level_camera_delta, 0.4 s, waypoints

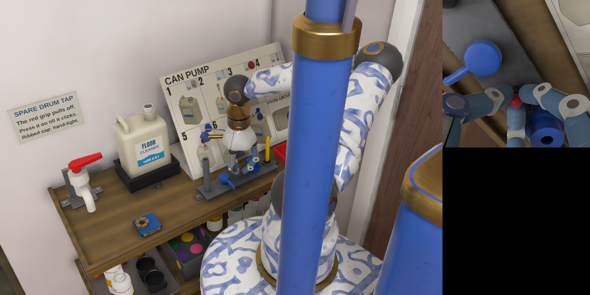R 26 746 911, 0 100 0, 49 0 87, 9, tips 0 -12 146, 10 6 147, -12 7 146. Base. Camera 781, -2 59 81, 100 3 0

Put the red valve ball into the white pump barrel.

R426378525550502523491t500505497i494496496m507496496
